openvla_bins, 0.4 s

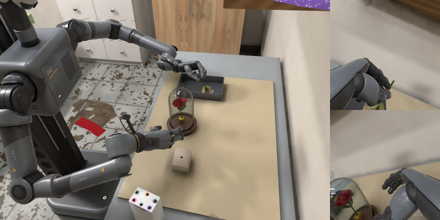R 15 72 967, 33 -19 92, 94 12 -32, 60, tips 17 8 123, 27 85 124, 6 85 124, -13 41 66. L 164 -146 1220, 41 80 -44, -85 50 12, 0, tips 16 -41 123, 24 -56 124, 6 -53 124, -13 -42 57. Base. Camera 869, -8 -72 -69

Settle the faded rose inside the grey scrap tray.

128 128 128 128 128 128 161 128 128 128 128 128 128 128 128 128 128 128 128 132 128 123 162 93 138 0 128 128 128 128 128 128 128 128 128 128 128 128 128 128 128
